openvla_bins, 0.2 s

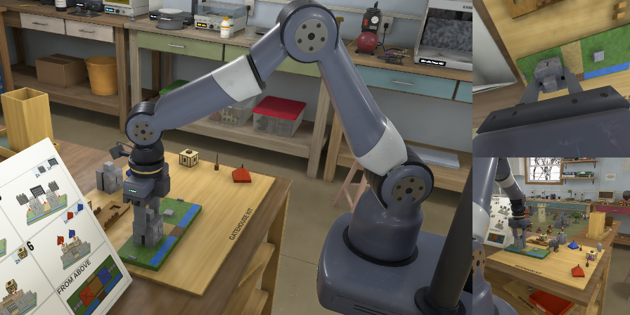R -187 135 934, -7 89 45, 30 -41 86, 47. Base. Camera 622, 7 -89 -45

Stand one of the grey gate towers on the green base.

128 129 128 129 128 129 143 128 128 128
